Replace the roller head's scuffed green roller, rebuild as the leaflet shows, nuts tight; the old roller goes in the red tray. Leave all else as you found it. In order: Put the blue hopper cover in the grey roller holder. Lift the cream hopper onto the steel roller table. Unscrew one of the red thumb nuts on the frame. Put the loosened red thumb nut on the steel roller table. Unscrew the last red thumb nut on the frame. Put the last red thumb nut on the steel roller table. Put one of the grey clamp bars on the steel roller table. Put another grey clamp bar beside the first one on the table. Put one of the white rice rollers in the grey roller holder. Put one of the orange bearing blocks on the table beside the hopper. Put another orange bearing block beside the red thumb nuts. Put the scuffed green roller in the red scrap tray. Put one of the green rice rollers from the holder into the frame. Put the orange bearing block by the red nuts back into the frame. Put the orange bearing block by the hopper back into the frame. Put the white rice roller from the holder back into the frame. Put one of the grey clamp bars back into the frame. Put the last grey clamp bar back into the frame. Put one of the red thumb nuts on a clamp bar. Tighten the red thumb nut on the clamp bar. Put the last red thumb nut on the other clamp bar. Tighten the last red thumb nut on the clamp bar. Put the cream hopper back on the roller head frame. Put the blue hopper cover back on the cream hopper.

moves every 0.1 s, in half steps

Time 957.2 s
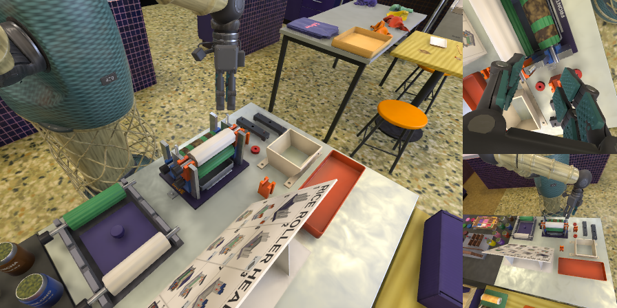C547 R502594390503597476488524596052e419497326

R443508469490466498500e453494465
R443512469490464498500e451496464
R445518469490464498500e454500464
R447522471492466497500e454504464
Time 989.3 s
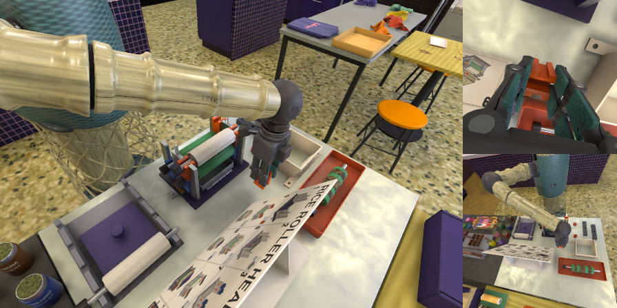C547 R530621349500600500568500573029e423527307

R440416510e442450483
R438418510e441452485
R438418507e439454486
R436418509e438458487
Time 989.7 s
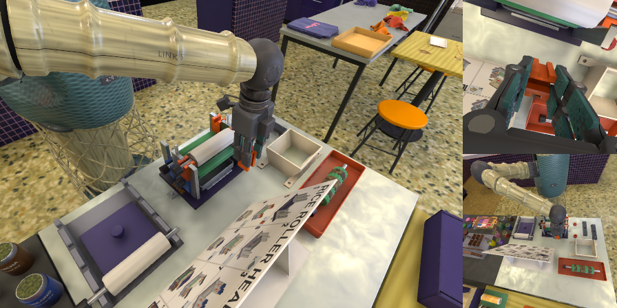C547 R519605351501600500568500573029e410516304

R431424508e435460487
R423434510e431464486
R415450512e427472482
R405464514e424480479
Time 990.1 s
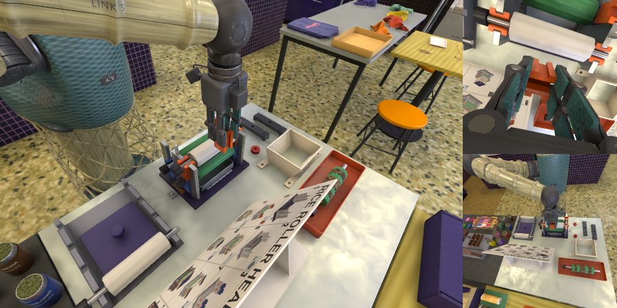C547 R501589353501600500568500573029e394509300

R401474512e420486477
R399478514e421490479
R399488514e421494479
R404500512e427502479
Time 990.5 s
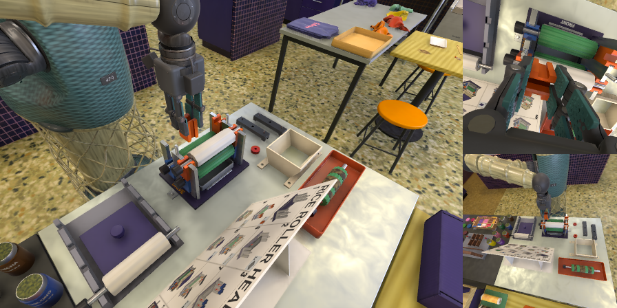C547 R480585355501600500568500573029e377506295

R426528510e451512481
R456550506500500503500e480518485
R483550502e500516492
R496532501e506510494
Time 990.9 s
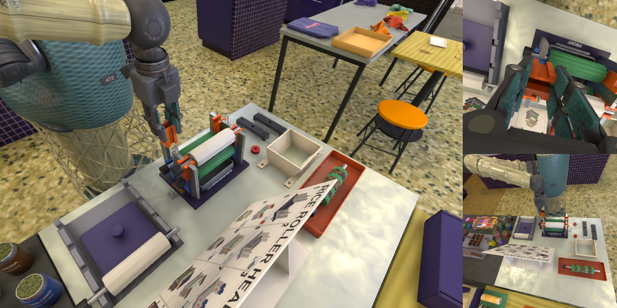C547 R469592357500600500568500573029e371509292

R499512501
hold
hold
R500508503
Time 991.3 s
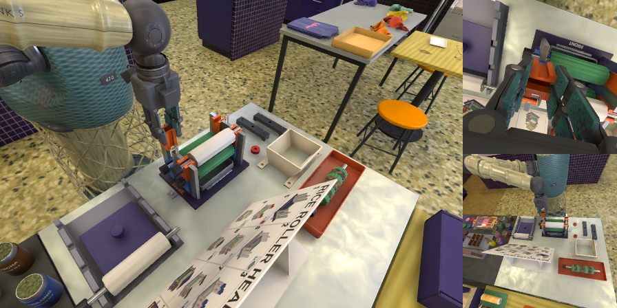C547 R468594357500600500568501573029e371509292

R499516501
R499518501
R501516501
R501514501
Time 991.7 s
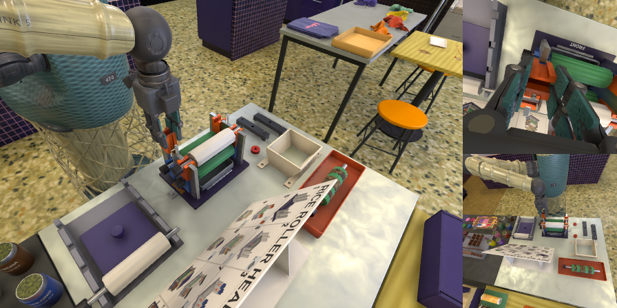C547 R468598357499600500568501573029e372510291

R501512501
R499506501
hold
hold
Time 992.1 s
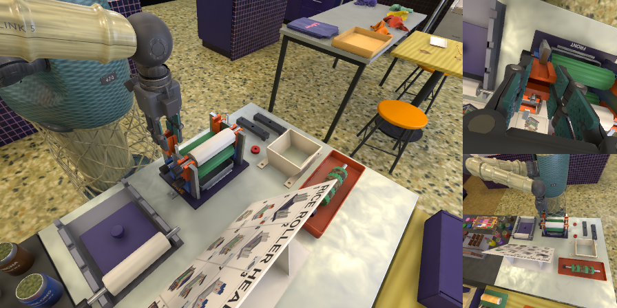C547 R468600357500600500568501573029e372511291

hold
R500520500e506512494
R500538500e511520492
R500548500e513520493
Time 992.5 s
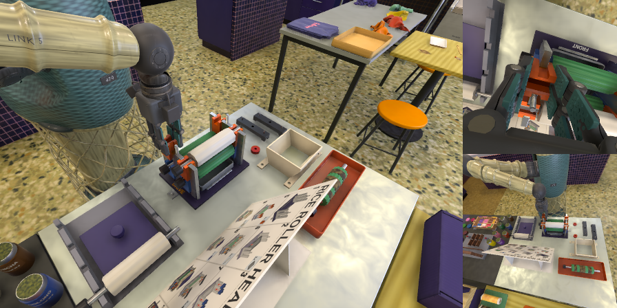C547 R468604357499600500568501573029e374513290

R501544501e514516495
R500530503
R501518501500500500514
hold
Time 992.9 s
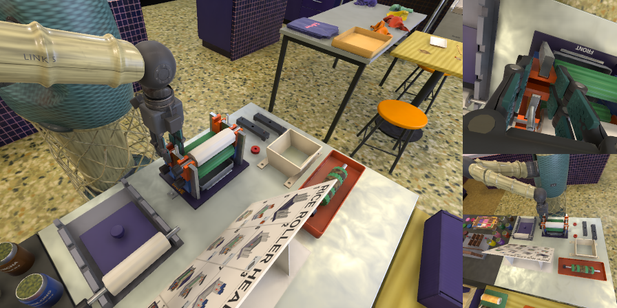C547 R468611357499600500568501573031e376515290

R500502500
hold
hold
hold
R500488500
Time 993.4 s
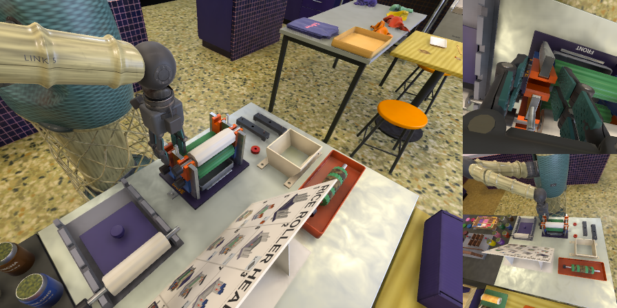C547 R468611357499600500568501573044e376515290

R500474500
R500460503
R500452503499496499514e484488504
R500442500500484500500e480492500
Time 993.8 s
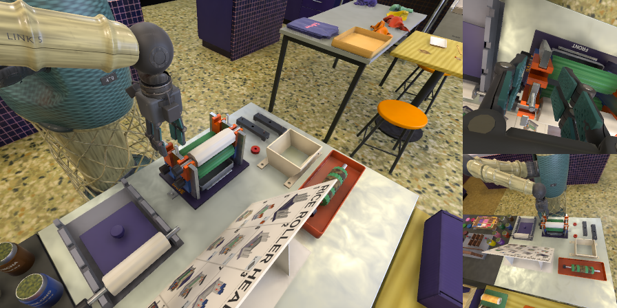C547 R468604357500600499567501574046e374512291

R499440493500470500500e479496498
R498452477500462500500
R494472462500462500500
R493488443500462500500
